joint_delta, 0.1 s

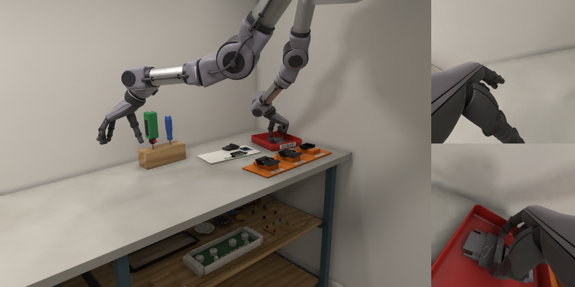R joints 1 29 34 7 -66 138, 138 -649 825, 2 -2 -100, -88 -48 -1, 30, tips 14 14 124, 23 73 125, 5 45 63, -12 43 56, -28 40 51. L joints 29 -15 55 160 49 -169, 623 5 996, 0 0 -100, -100 0 0, 96, tips 15 12 123, 26 -105 124, 5 -106 125, -16 -106 122, -40 -102 103. Torso joints 788. Base. Camera 114 1005 1298, 19 -94 -29, -98 -19 -3

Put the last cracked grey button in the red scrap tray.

R500499499499500500501t500499500i500501500m500500500r500500500l500500500 L500500501500501500500 B500500500
